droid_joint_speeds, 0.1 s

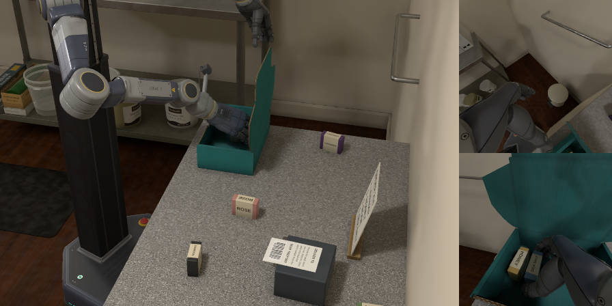R joints 33 63 -116 92 23 -26 96, 454 53 42, -14 54 -83, 97 25 0, 73, tips 15 3 124, 21 91 125, 3 90 126, -12 91 122, -27 91 108. L joints 49 87 -83 117 70 -115 168, 420 234 240, 31 -21 -93, 13 -95 27, 96, tips 15 12 123, 21 -106 124, 4 -106 125, -13 -107 122, -28 -104 102. Torso joints 728. Base. Camera 1289 -1260 1031, -45 69 -57, 84 55 0

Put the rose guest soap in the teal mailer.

[0.00, 0.43, 0.11, 0.41, 0.39, -0.24, 0.00, 0.24, 0.000, 0.000, 0.000, 0.000, 0.000, 0.000, 0.000, 0.000, 0.000, 0.000, 0.000, 0.000, 0.000, 0.000, 0.000, 0.00, 0.00, 0.00, 0.00, 0.00, 0.00, 0.00, 0.00, 0.000, 0.000, 0.000, 0.000, 0.000, 0.000, 0.000, 0.000, 0.000, 0.000, 0.000, 0.000, 0.000, 0.000, 0.000, 0.001, 0.000, 0.000, 0.00]
